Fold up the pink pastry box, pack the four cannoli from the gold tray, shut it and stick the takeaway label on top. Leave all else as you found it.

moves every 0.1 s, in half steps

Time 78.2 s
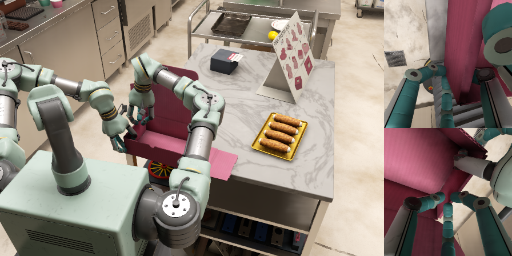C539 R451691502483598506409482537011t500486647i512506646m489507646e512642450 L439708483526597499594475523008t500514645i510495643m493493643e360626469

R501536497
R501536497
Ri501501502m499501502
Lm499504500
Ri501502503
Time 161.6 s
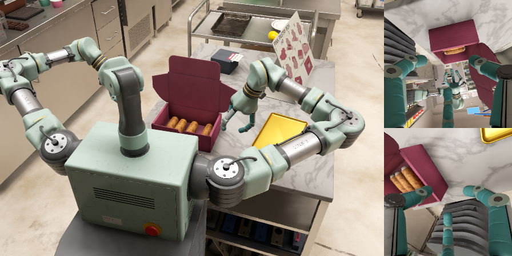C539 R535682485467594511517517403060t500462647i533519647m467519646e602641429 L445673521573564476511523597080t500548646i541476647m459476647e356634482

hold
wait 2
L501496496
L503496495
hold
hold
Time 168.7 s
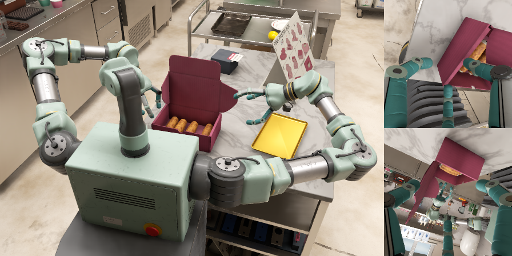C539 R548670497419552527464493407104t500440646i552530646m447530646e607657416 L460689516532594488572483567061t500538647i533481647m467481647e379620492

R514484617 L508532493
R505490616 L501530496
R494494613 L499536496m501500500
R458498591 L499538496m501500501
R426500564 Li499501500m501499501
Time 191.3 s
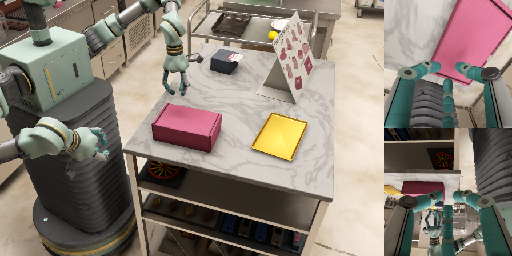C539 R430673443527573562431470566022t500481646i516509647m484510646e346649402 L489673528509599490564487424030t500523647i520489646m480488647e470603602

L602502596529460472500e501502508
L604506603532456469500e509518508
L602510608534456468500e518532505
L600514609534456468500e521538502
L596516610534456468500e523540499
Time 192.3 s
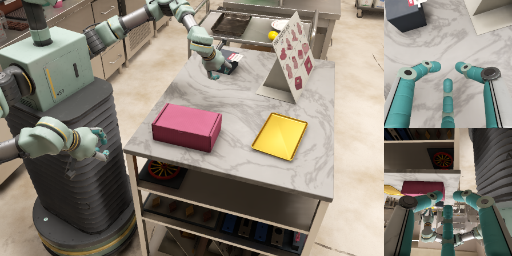C539 R430673443527573562431470566022t500481646i516509647m484510646e346649402 L532680577537576553592476471030t500523647i520489646m480488647e475614604

L567526619536456468500
L562528623534456468500
L557530625534456468500
L550530625533460471500
L541526609526472477500
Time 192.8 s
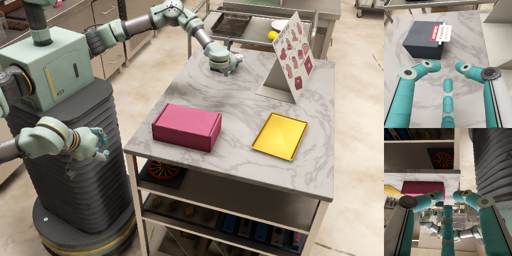C539 R430673443527573562431470566022t500481646i516509647m484510646e346649402 L546686604529551581591459493030t500523647i520489646m480488647e480623599

L531522591517484486500
L522520577510494493500
L517518568507500496500
L511514547
L505506523
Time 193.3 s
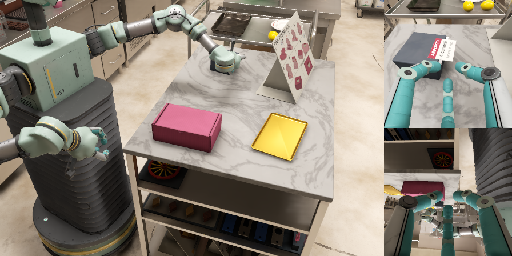C539 R430673443527573562431470566022t500481646i516509647m484510646e346649402 L550690619528544585589455494030t500523647i520489646m480488647e481631604

hold
L498496501500500500500
hold
L497498505502500499500m501500500
L504508526508500498500t500496498i495502498m505503498
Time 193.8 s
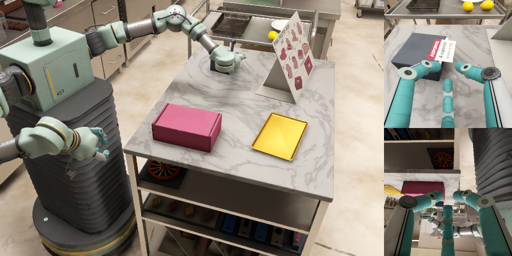C539 R430673443527573562431470566022t500481646i516509647m484510646e346649402 L551691620529543585589455493030t500523647i520489646m480488647e481631604

L511518549514500498500t500498500i498501500m502501500
L514518556512500498500t500497499i496502499m504502499
L513508546508500498500t500495498i494503497m506504497
L510500537t500500501i501499501m499500501
L507496529t500499501i499500501m501501501
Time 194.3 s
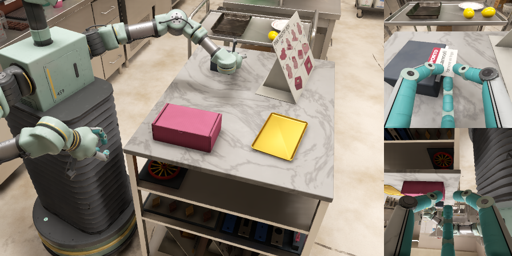C539 R430673443527573562431470566022t500481646i516509647m484510646e346649402 L554693630529537588588454490020t500519646i515491645m485492645e482637606

L502498520t500499502i500500502m501500502
Lt500496501i497502501m503502501
Lt500495500i497502500m504502500
L498498501t500494500i496502500m505503500
L498500501t500494500i496503500m505503500
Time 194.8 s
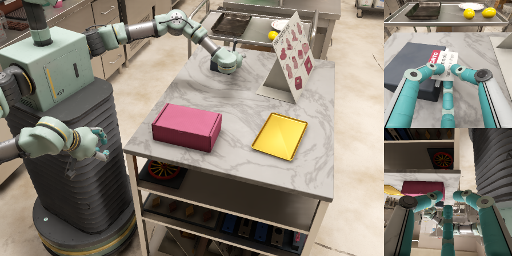C539 R430673443527573562431470566022t500481646i516509647m484510646e346649402 L555694632529537588588454490011t500513647i512493646m489493647e482637608

Lt500495500i496502500m505503500
Lt500494500i496503500m505503500
Lt500494500i496503500m506503500
Lt500499499i496503500m501501499
Li495502500
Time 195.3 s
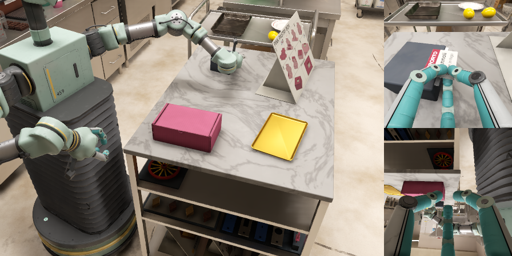C539 R430673443527573562431470566022t500481646i516509647m484510646e346649402 L555694632529537588588454490003t500508648i509496647m492495648e482638608

L497498503t500495498i496501498m506504497
Lt500491497i493503495m510506495
Lt500490496i492504494m512506494
L496496501496500501500
L497490503485500507500m511507494
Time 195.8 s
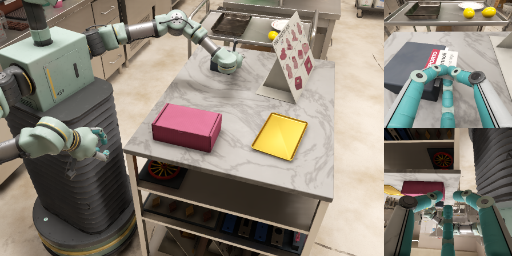C539 R431673443527573562431470566022t500481646i516509647m484510646e346649402 L555694632529538588588454491000t500506647i508497646m493495647e482638608

L497482505473500515500m510506494
L501476508462500520500t500491496i491504495m511507494
L501476510459500522500t500490495i490505494m512507493
L502478512459500522500i489505493m513508492e494498521
L504480513462500520500e496510514
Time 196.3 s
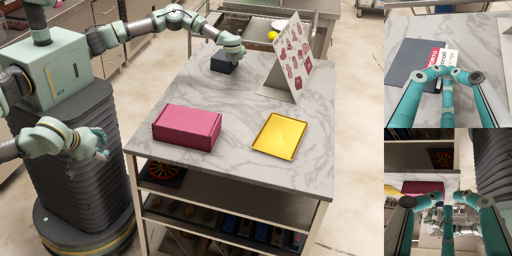C539 R430673443527573562431470566022t500481646i516509647m484510646e346649402 L555691633521565573594467502000t500506647i507497646m493495647e479634614

L502472512473500515500
L499462504487500506500i491505495m511507494
L492442488501500496500t500493496i492504496m509506495
L486430469511498488500
L474432437514498485500m509507494
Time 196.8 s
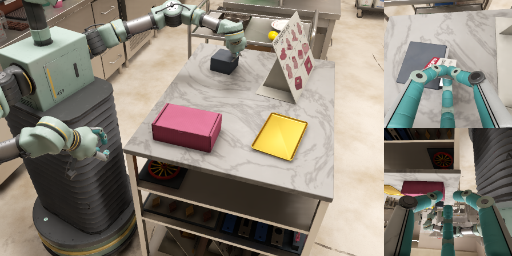C539 R431673444527573562431470566022t500481646i516509647m484510646e346649402 L555682632520570569595469504000t500506647i507496647m493495648e478630616

L466444414512498484500
L471464429
L484482463t500492496i491505495m510507494
L494494494502498499500t500491495i490505494m511508493
Lt500492496i492504495m509507495
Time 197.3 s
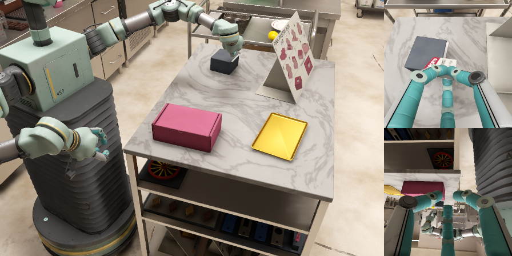C539 R430673443527573562431470566022t500481646i516509647m484510646e346649402 L551675620524564573592462503000t500506647i507496646m493495647e477624613

hold
L496496493500504500500
L483490455500522500500
L470482413502542499500
L461476384502556499500
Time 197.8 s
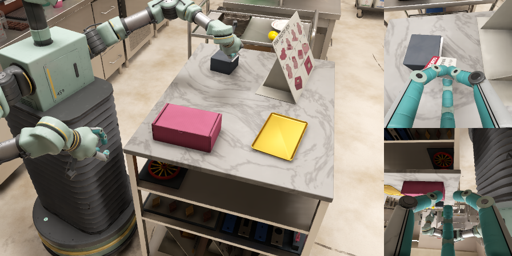C539 R431673444527573562431470566022t500481646i516509647m484510646e346649402 L548674611535563569592462488000t500506647i507496646m493495648e475621615

L457476377502560499500
L457478377502560499500t500491495i491505494m511508493
L457480377502560499500t500490495i489505494m512508493
L457480379502560499500i489506493
L458482381503560501500
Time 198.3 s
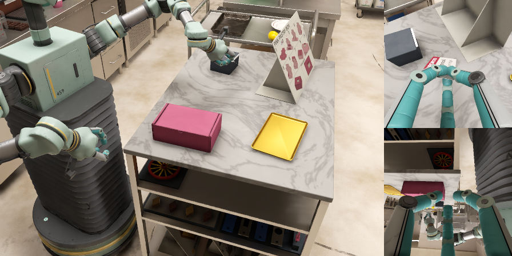C539 R430673443527573562431470566022t500481646i516509647m484510646e346649402 L541670586561562550579462451000t500506647i507496646m493495648e472615617

L456484382503560501500t500490494
L458486383503562501500
L458488383502562499500
L459490385502562499500
L457494384502562499500t500491496i491505495m510508494
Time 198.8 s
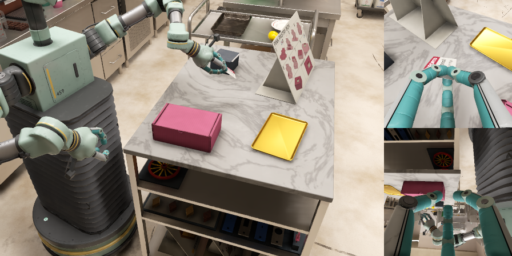C539 R430673443527573562431470566022t500481646i516509647m484510646e346649402 L531667556578561515544464418000t500506646i507496646m494495648e472613615

L455496384503562501500t500490495i490505494m511508493
L449498386503562501500i489506494m511509493
L443498388503560501500
L435498388502562499500
L427498391500562500500
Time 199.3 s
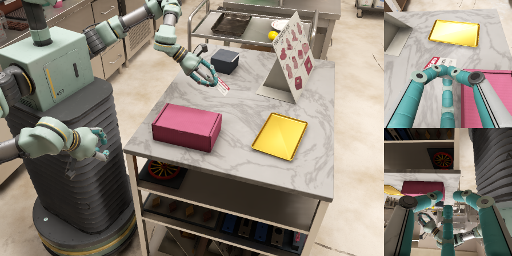C539 R430673443527573562431470566022t500481646i516509647m484510646e346649402 L519667529576561479501466406000t500506647i507497646m493495648e474614610

L420498395500562500500
L415498399503562501500e509504474
L410500401502562499500e509504470
L404500403502562499500e510504465
L400502404502562499500e513510462
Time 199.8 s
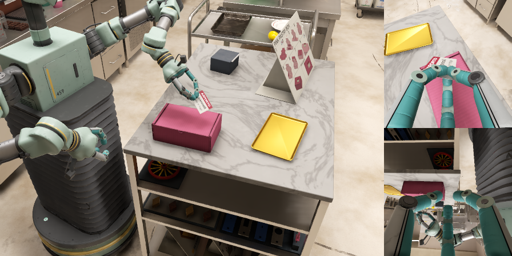C539 R430673443527573562431470566022t500481646i516509647m484510646e346649402 L499667505559562448458468415000t500506647i507497646m493495648e476615605

L398500404503562501500e513510456
L395502408503562501500e511508450
L399502413501558502500e509504449
L429502441500540500500e507504462
L464498472
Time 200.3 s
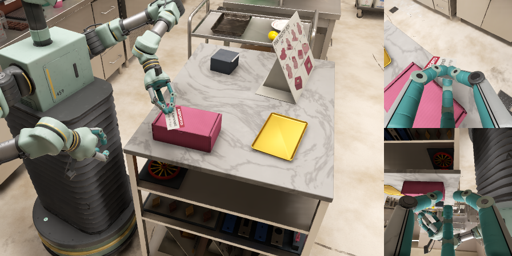C539 R430673443527573562431470566022t500481646i516509647m484510646e346649402 L478668486534563430428470438000t500506647i507497646m493495648e478616594

hold
Lt500493496i492504495m508507495
hold
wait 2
L501498502i492504496
L503498503
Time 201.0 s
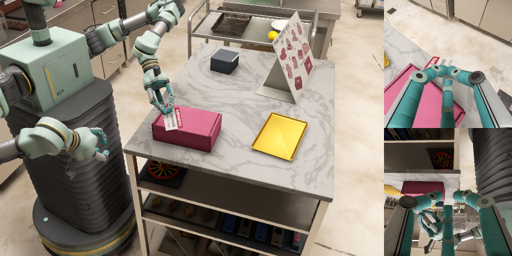C539 R430673443527573562431470566022t500481646i516509647m484510646e346649402 L477668486533563430428469438000t500506647i507497646m493495648e478616594

hold
hold
L499498503
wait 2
B500499501
B500496506
